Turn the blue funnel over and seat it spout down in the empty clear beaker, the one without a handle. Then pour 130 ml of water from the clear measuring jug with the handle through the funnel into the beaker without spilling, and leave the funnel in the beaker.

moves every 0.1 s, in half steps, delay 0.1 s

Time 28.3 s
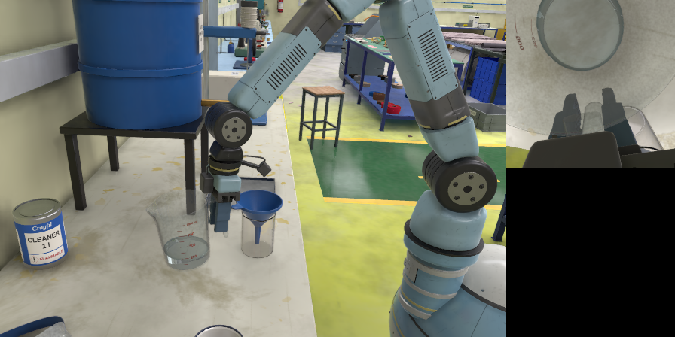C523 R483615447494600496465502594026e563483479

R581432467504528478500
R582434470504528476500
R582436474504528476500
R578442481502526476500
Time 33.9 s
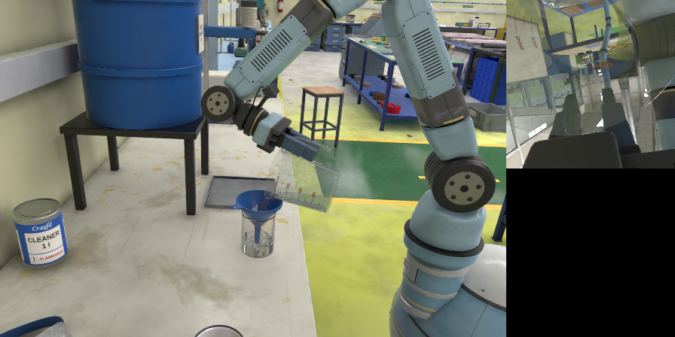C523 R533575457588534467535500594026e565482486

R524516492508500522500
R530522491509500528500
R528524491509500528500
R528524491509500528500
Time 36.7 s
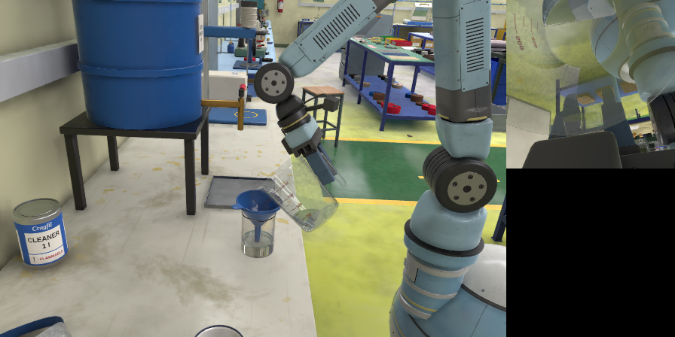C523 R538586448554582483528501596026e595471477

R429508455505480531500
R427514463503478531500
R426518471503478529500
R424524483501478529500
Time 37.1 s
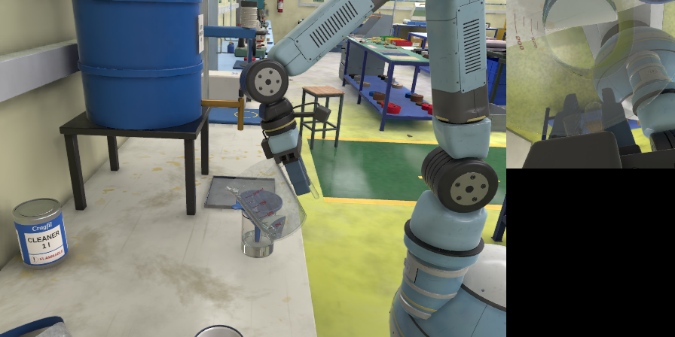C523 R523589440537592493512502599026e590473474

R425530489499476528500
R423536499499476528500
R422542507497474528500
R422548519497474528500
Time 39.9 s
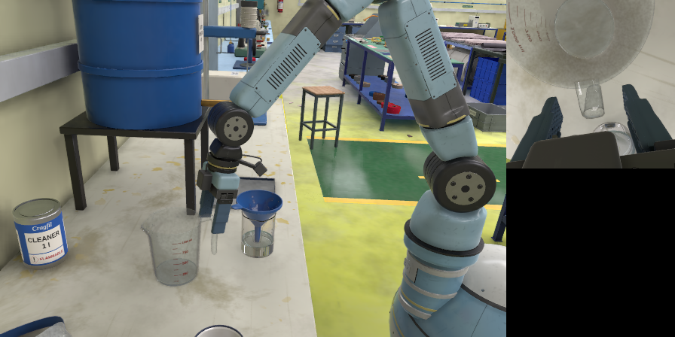C523 R477614450483598491453500588070e564483482

R507390481
R506394477
R504414478
R503440484
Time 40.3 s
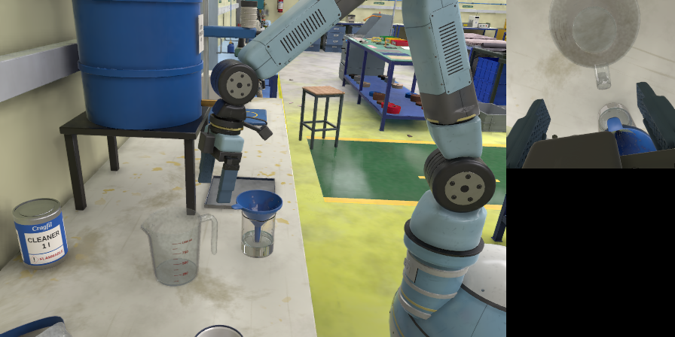C523 R478594447483598491453500588094e578477481

R501470492
hold
hold
hold
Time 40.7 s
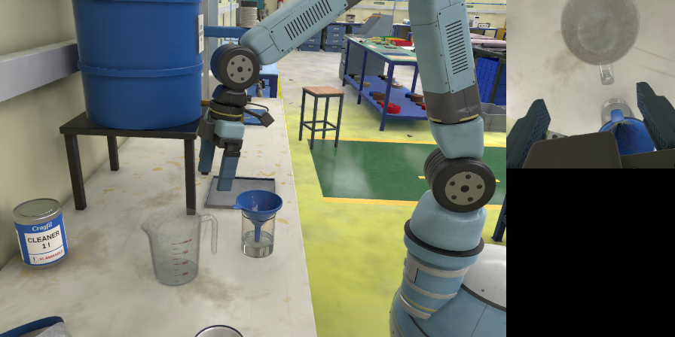C523 R479587445484598491453500588094e581475480

hold
hold
hold
hold
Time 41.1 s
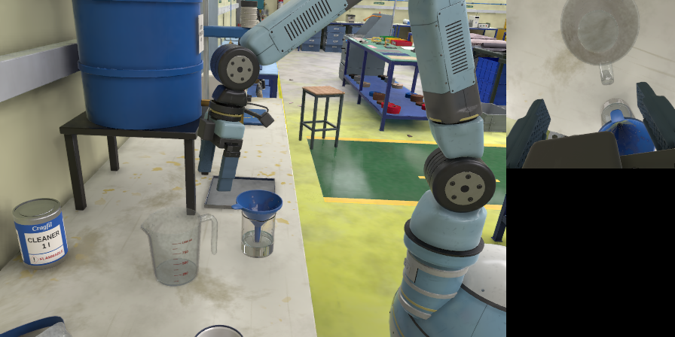C523 R478587445484598491453500588094e581475480

hold
hold
hold
hold
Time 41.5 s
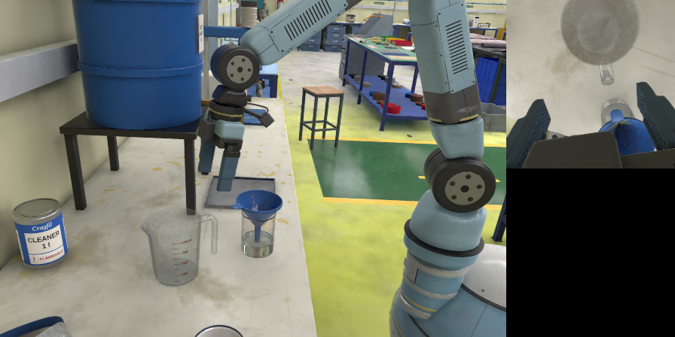C523 R478587445484598491453500588094e581475480

hold
hold
hold
hold
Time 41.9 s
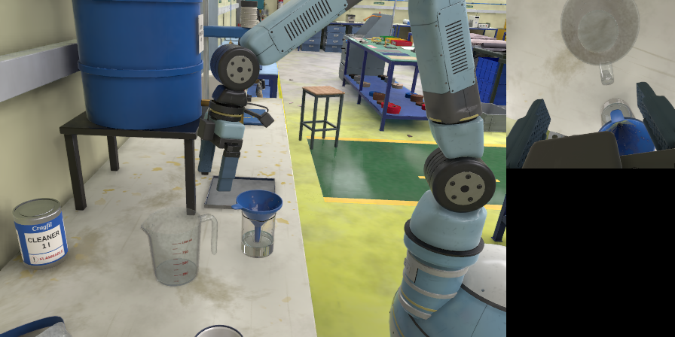C523 R478587445484598491453500588094e581475480

done
